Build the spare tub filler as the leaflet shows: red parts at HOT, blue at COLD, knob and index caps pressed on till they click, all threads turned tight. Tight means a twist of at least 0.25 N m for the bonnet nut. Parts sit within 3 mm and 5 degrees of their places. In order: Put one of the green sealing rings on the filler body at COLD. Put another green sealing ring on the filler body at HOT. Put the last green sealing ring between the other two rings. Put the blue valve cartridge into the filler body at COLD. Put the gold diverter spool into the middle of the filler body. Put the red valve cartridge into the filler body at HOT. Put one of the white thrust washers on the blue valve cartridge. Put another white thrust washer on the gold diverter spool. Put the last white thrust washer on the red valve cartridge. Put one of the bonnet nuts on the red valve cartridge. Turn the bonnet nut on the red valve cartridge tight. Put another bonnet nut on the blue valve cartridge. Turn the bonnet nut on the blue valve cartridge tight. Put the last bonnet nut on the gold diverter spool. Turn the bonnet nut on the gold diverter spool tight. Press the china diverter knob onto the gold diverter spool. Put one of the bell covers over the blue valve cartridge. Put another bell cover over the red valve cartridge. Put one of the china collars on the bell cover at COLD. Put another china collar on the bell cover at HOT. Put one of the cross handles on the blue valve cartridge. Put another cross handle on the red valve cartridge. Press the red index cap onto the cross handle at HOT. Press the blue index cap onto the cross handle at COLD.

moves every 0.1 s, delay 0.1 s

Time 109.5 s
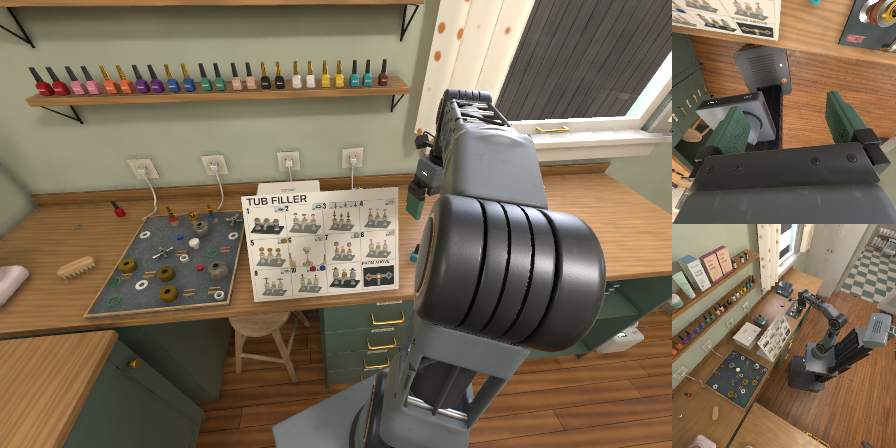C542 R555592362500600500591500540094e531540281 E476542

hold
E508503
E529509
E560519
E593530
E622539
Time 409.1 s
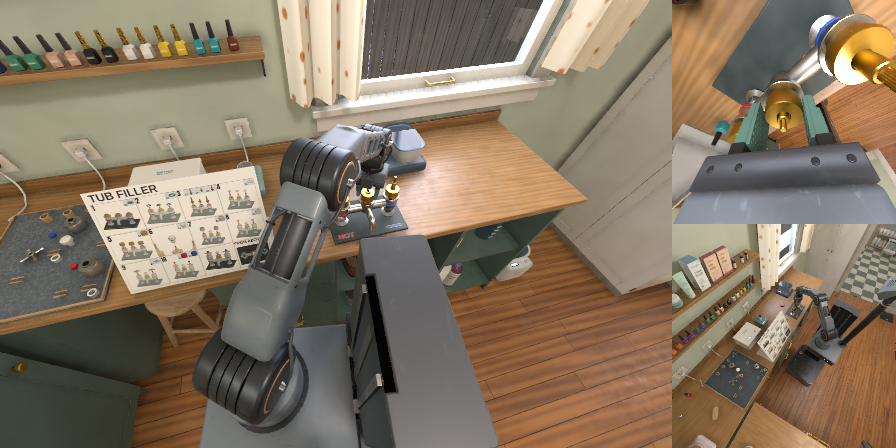C552 R529655399499600499590501457044e497571329 E405552

R499500499500561499500
R499500499499560499500
R499500499499560500500
R499500499499560500500
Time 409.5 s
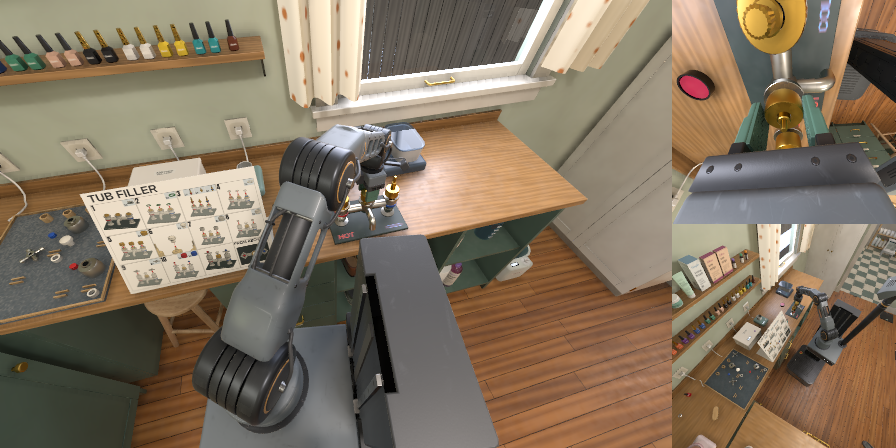C552 R529655400500600500523500403044e496571329 E405552

R499500499499560500500
R499500500499560500500
R499500500499560500500
R499500500500560500500
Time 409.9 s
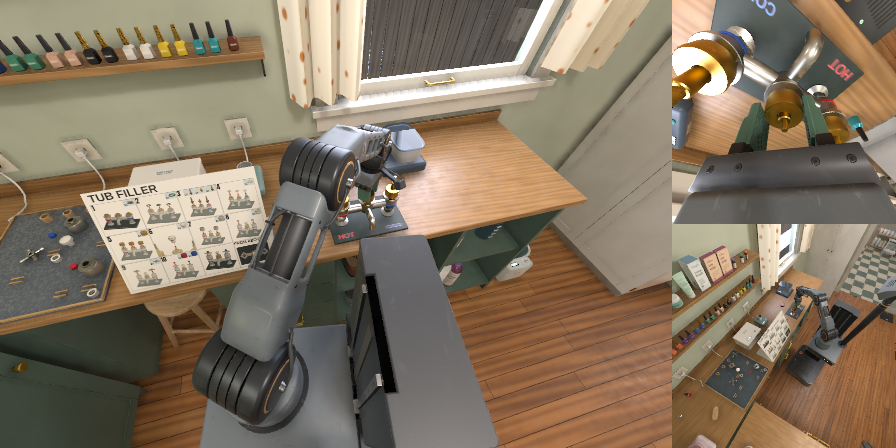C552 R529656400500600500439500421044e496571329 E405552

R499500500500560500500
R499500500500560500500
R499500500500556500510
R499500500500536500508
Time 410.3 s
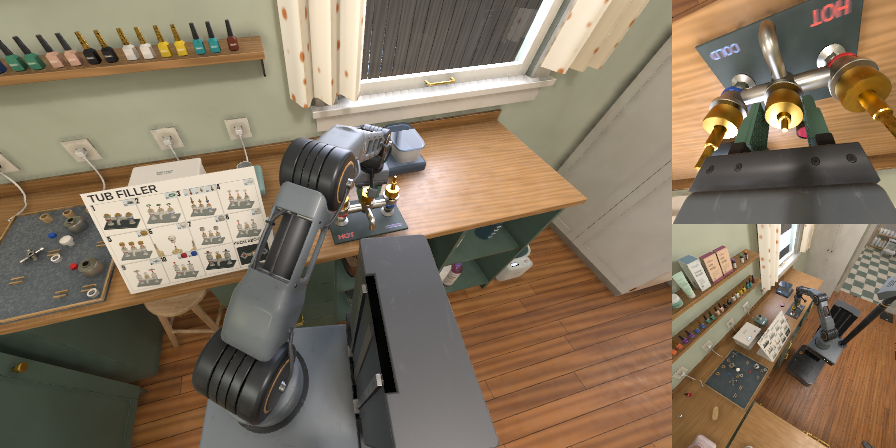C552 R529656400500600499400500497044e496571329 E405552

R499500500500513500500
R499500500500502500500
hold
R501500500500500500500
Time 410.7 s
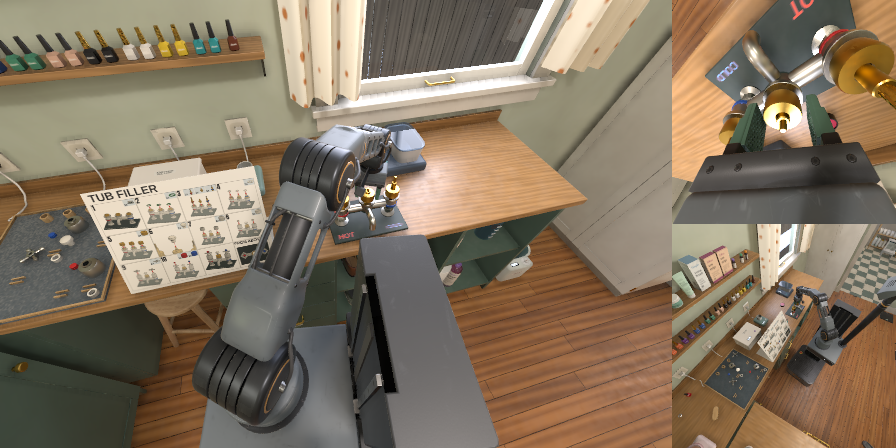C552 R529656400500600499402500519052e496571330 E405552

hold
hold
hold
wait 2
R500499500500475500500
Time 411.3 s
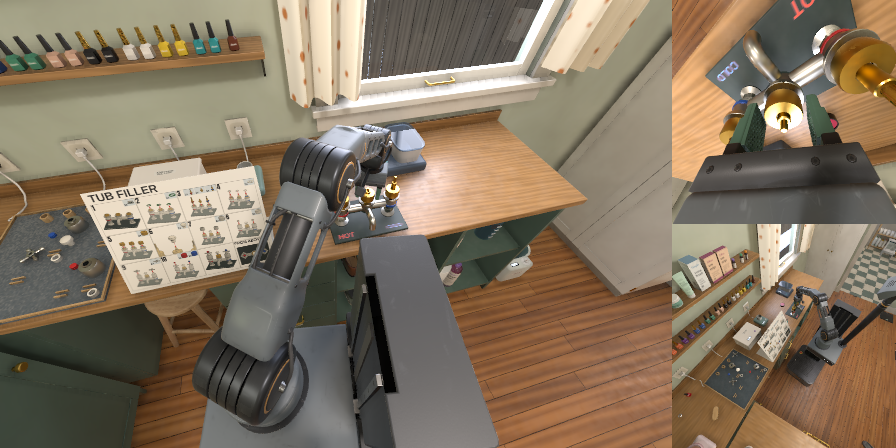C552 R529656400500600499402500519052e497571330 E405552

R500499500500451500500
R500500500500441500500
R500500500500439501500
R500500499500439501500
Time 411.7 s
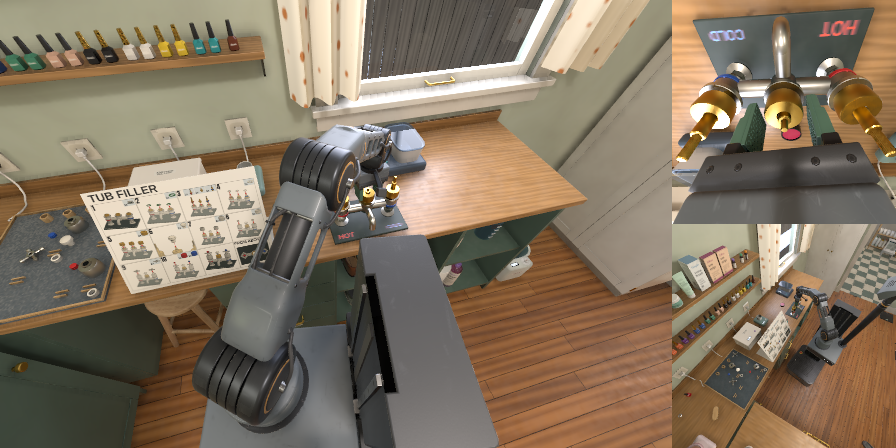C552 R529656400500600499412499452052e497571330 E405552

R500500499500440500500
R500500500500440500500
R499500500500440500500
R500500500500440501500
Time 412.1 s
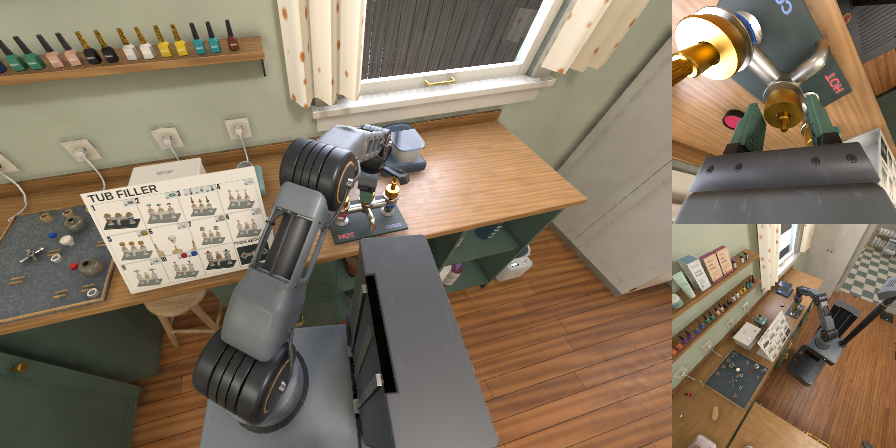C552 R529656400500600499482499402052e497571329 E405552

R500500500500440501500
R500500500500440500500
R500500500500440500500
R500499500500440500500
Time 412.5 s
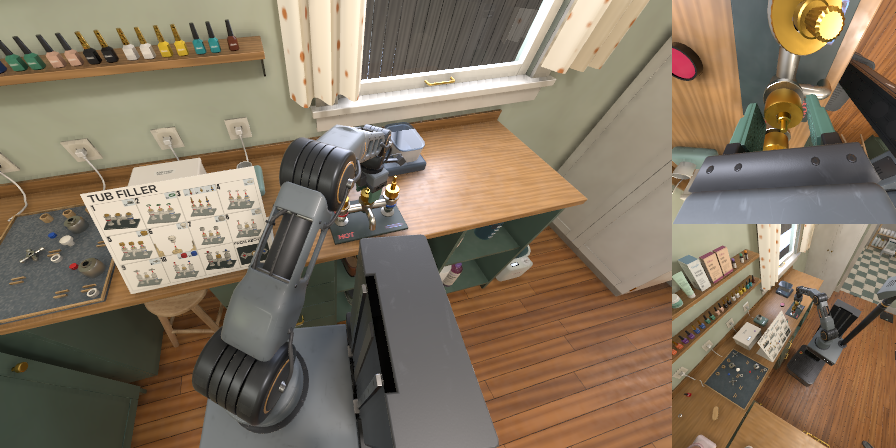C552 R529656399500600499565500424052e497571329 E405552

R500500500500440500500
R500500500500440500500
R500500500500439500500
R500500500500440501500
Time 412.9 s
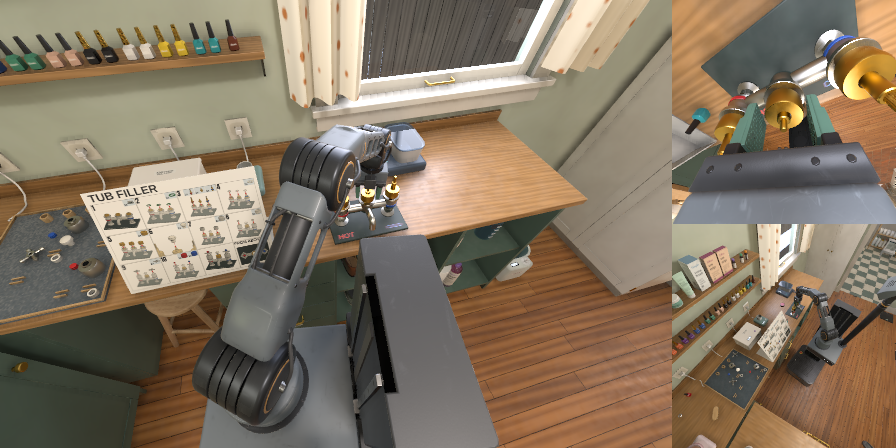C552 R529656399500600499600500503052e497571329 E405552

R500500500500440501500
R500500500500440500500
R500500500500440500500
R500500500500440500500
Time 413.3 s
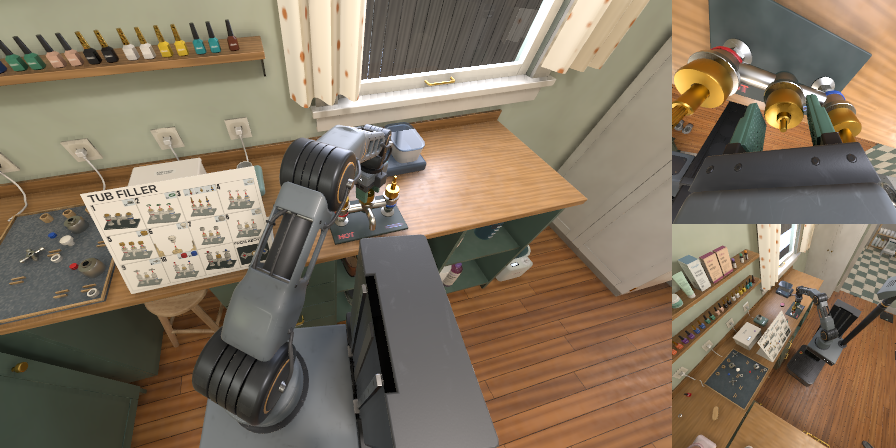C552 R529656400499600499560501580052e497571330 E405552

R500500500500440500500
R500500500500440500500
R500499500500440500500
R500500500500439500500
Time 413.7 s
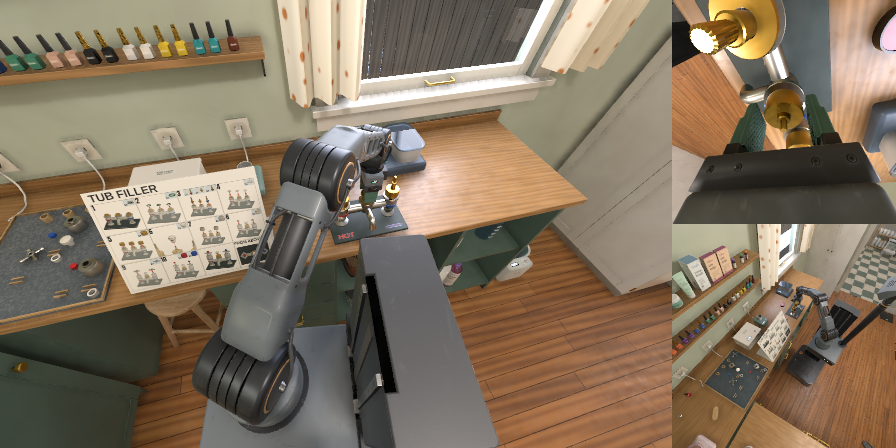C552 R529656400500600499476501597052e497571330 E405552

R499500500500443501480
R499500500500465501500
R500500500500487500500
hold
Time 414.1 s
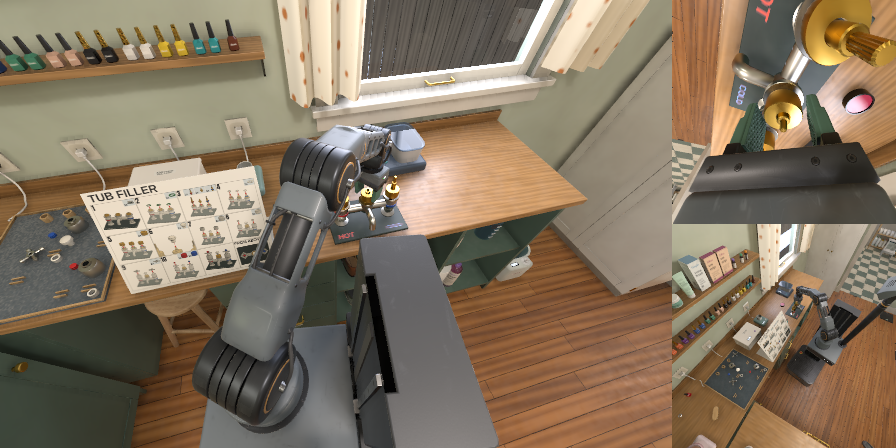C552 R529656400499600499423500564052e497571330 E405552

hold
hold
R500499500500504500500
R500499500501525500500
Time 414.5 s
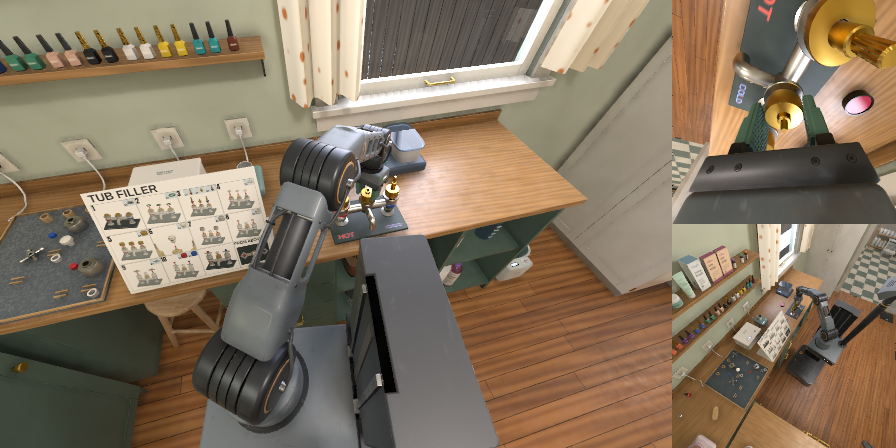C552 R529656400500600499422500563044e496571330 E405552

R500500500501547500500
R500500500500558500500
R500500500500560500500
R500500500500561500500
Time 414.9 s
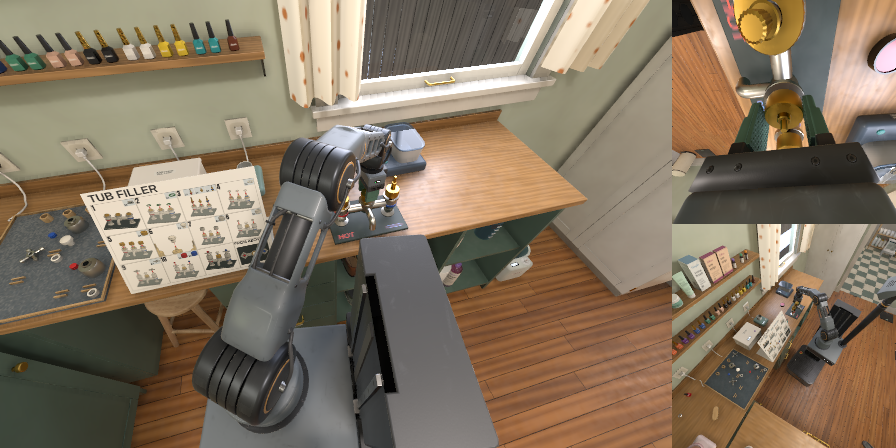C552 R529656400500600499468501595044e497571330 E405552

R500500500500561500500
R500500500500560500500
R500500499500560500500
R500500499500560499500
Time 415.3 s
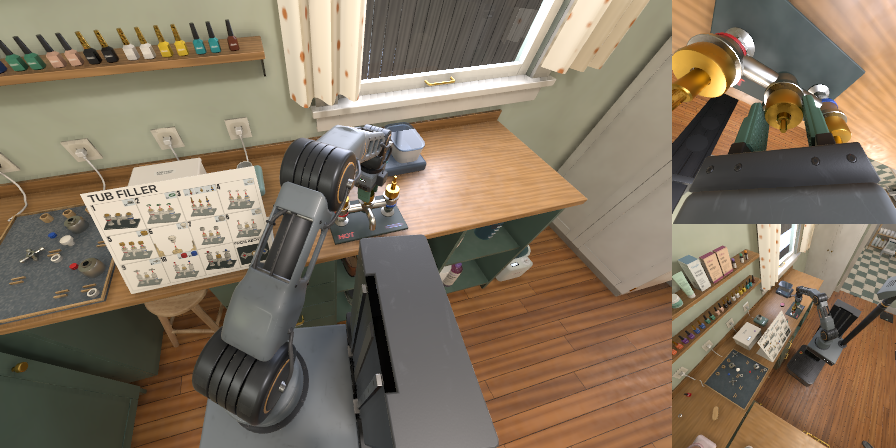C552 R529656400499600499563501578044e497571330 E405552

R500500499500561499500
R500500499500560500500
R500500499500560500500
R500500499500560499500
